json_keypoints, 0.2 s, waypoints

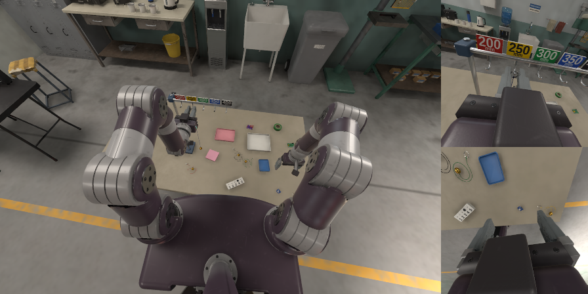R 389 -332 980, 0 0 -100, 0 -100 0, 94. L 540 173 1236, 99 -10 -11, -9 -100 1, 17. Base. Camera 12 4 1793, 51 3 -86, 6 -100 0
{"right": {"points": [389.3, -332.5, 1099.9, 389.1, -275.4, 980.0, 389.1, -389.4, 979.8]}, "left": {"points": [421.3, 184.0, 1248.8, 538.3, 154.4, 1235.7, 541.8, 190.9, 1235.5]}, "base": [0.0, 0.0, 0.000]}

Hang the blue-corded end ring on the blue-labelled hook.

{"right": {"points": [388.8, -332.7, 1100.0, 388.6, -275.7, 980.0, 388.6, -389.7, 980.0]}, "left": {"points": [419.4, 183.6, 1273.8, 533.0, 157.3, 1241.7, 535.9, 187.8, 1241.6]}, "base": [0.0, 0.2, 0.000]}
